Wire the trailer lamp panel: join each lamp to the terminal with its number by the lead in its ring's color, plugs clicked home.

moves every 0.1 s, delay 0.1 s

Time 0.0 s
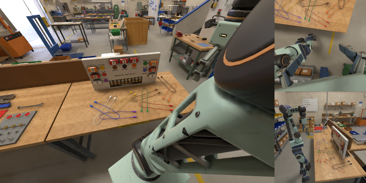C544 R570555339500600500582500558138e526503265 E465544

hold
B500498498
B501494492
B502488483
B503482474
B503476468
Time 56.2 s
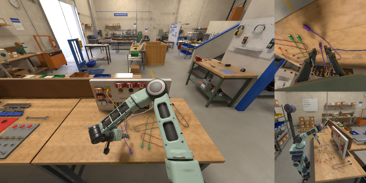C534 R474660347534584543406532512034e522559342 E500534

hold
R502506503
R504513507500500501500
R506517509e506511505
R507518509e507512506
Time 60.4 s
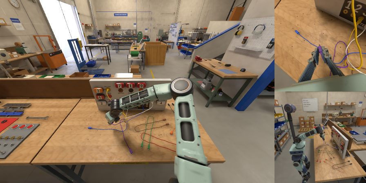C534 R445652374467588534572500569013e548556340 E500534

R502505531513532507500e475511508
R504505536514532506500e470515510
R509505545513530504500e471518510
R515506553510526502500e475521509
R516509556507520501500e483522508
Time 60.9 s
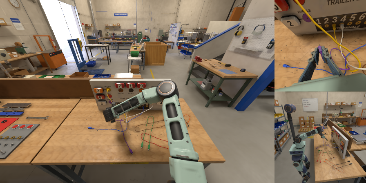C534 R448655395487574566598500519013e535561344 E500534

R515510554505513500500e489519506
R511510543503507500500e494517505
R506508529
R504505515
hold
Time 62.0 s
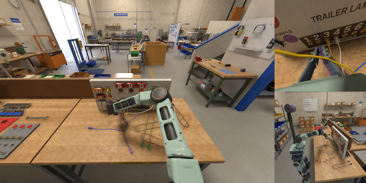C534 R453661418499570571600500501013e529571347 E500534

R499500503501501500500
R499501506
R499501507501501500500
R500501507
R500500507
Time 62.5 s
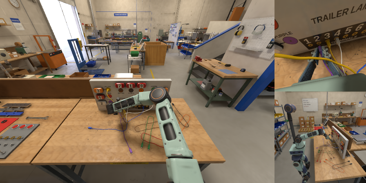C534 R453661420500569572600500500013e528572348 E500534

R500500507
R500500507
R500499509
R500500512
R500500514
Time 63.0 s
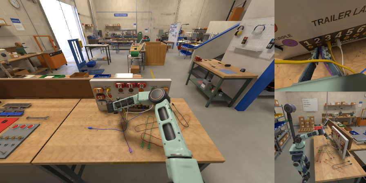C534 R453661423500570572600500500013e527573348 E500534

R500501515
R501501517
R501501514
hold
hold
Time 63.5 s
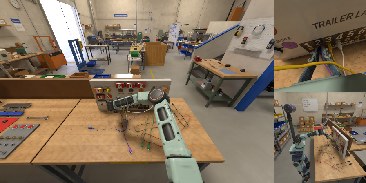C534 R452661425500571571600500500013e526574349 E500534

R501501510
R501501505
R501501502
R501501500
hold
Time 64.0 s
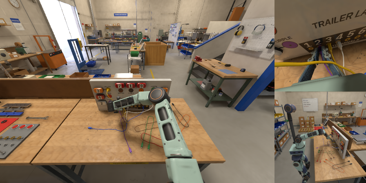C534 R453661424499570572600500501013e527573348 E500534

hold
R501500500500501500521
hold
R500500500
hold
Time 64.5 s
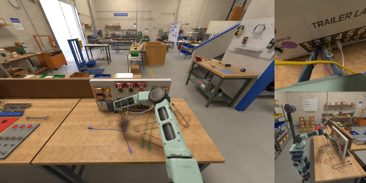C534 R453661424500569572600500500035e527573348 E500534

R499499498
R499492487e504495499
R498484473e507485496
R497480459e504479494
R494480449e501477493
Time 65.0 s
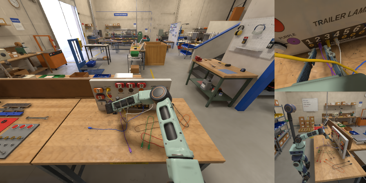C534 R452656416500569572600501500034e529570347 E500534

R491484443497498500500e500480493
R488489441494496499500e499482493
R486495441490492499500e501485494
R483499441485488498500e504489495
R482502440481485497500e505493497
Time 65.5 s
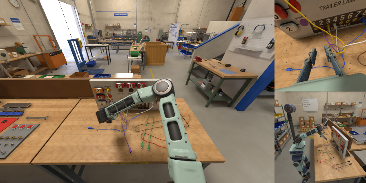C534 R447650384494576564600500510034e530559343 E500534

R480504439480484496500e502498499
R480504440480483495500e497502501
R479504440480481494500e492508503
R476504442481478492500e483514505
R472505448483475492500e476519506
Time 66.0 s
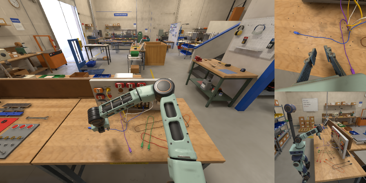C534 R436651352487594531591499542034e529558343 E500534

R468506467489471494500e474520505
R466506491497468498500e479519504
R466506519503468505500e496520506
R470505542507472512500e515523509
R474504554509475517500e525527510
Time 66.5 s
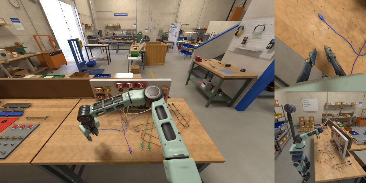C534 R419654346478597514555500584034e519568346 E500534

R475505556508477518500e527531509
R474510553507479518500e521539508
R474517548505482516500e512544506
R480522533503489511500e503537503
R487521516502495506500e497525501
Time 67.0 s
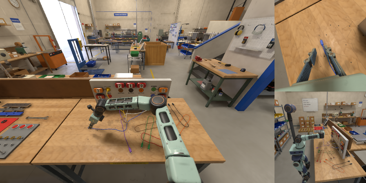C534 R404661374446583509518501598034e527591350 E500534

R493513505e498513500
R498504502
hold
hold
hold
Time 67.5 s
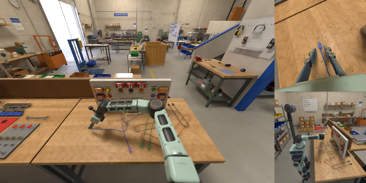C534 R403664376444582509517500599034e527594350 E500534

R496505501
R491511502
R488515501501500501500
R489515502501499501500
R491512502
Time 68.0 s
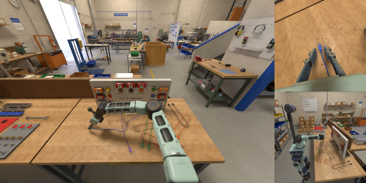C534 R399669376443582510516500599034e523596350 E500534

R494509501
R497504500
hold
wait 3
R500500500500500500466
hold
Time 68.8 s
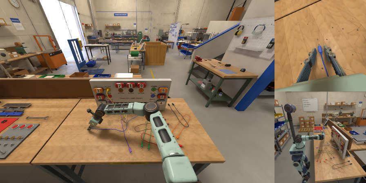C534 R397672377443582510516500599034e520599349 E500534

hold
hold
hold
hold
hold
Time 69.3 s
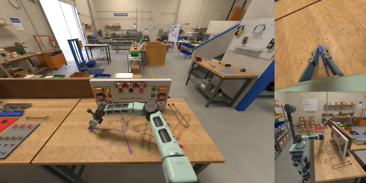C534 R397672377443582510516500599013e520599349 E500534

hold
R507485499500501500500e507493502
R515470497500502499500e517482503
R527458493499504497500e523470502
R535453490498506496500e529461500
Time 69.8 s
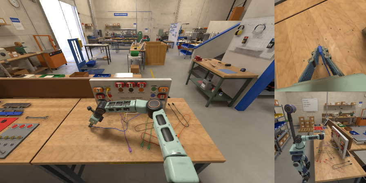C534 R401663376444582511518499598013e524595350 E500534

R540456487498507494500e531462497
R543456486498507494500
R545458487497508493500
R548459488497508493500e531463488
R551464490497508494500e534470486
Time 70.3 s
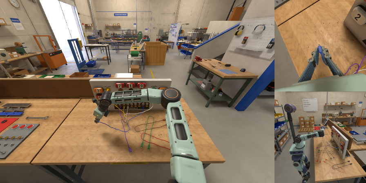C534 R424639369454587516532499595013e541573348 E500534

R555469493497508494500e538473483
R559475496496508494500e540480482
R561481499496508494500e541484480
R561484501496507494500e540487478
R562484502497507494500e540489476
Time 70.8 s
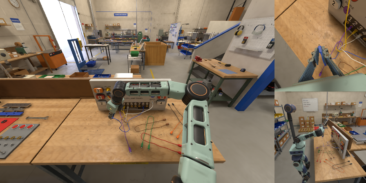C534 R456625366466592518546500589013e563560338 E500534

R561486505497509496500e539492474
R561489510498512497500e539494472
R560494519499517500500e537498472
R556499527502521502500e533500472
R554504535504524503500e529501473
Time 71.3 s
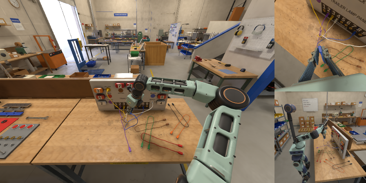C534 R488620373474594523566500575013e585557324 E500534

R550507538505525504500e523501477
R549508541507526504500e518500480
R550508541508527504500e514499483
R550507541508527503500e510498487
R549507540508526502500e504498493
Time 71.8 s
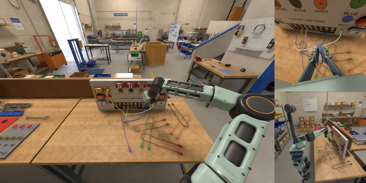C534 R516623394483588543593501536013e597557312 E500534

R545507543508524500500e499500501
R538505545507520500500e494503509
R525503540505513500500e491504514
R511502529503506499500e491505514
R503501516
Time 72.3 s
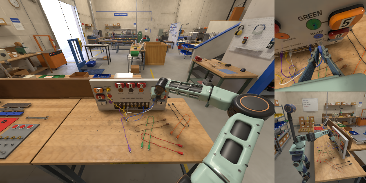C534 R536626416499583556600500501013e597558313 E500534

hold
R500499500500500500500
hold
hold
hold
hold
